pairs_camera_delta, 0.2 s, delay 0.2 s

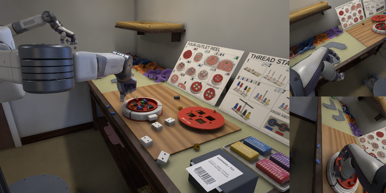R -93 11 863, 0 91 42, 8 -42 90, 18, tips 17 24 106, 17 70 108, 7 43 74, -10 41 66, -21 39 60. L -481 -316 1238, 10 99 3, -95 11 -30, 27, tips 15 -14 124, 21 -77 125, 6 -34 76, -9 -32 67, -20 -34 61. Base. Camera 1225, 0 -92 -39

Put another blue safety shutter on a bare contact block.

R: position x=-10 y=+1 z=-5 rotation rx=-0.2 ry=+17.4 rz=+7.3 grip=+1 thumb thumb_x=+0 thumb_y=+0 thumb_z=+0 index index_x=+0 index_y=+0 index_z=+0 middle middle_x=+0 middle_y=+0 middle_z=-1 ring ring_x=+0 ring_y=+0 ring_z=+0 little little_x=+0 little_y=+0 little_z=+0 | L: position x=+0 y=+0 z=+0 grip=-1 thumb thumb_x=+0 thumb_y=+0 thumb_z=+0 index index_x=+0 index_y=+0 index_z=+0 middle middle_x=+0 middle_y=+0 middle_z=+0 ring ring_x=+0 ring_y=+0 ring_z=+1 little little_x=+1 little_y=+0 little_z=+1
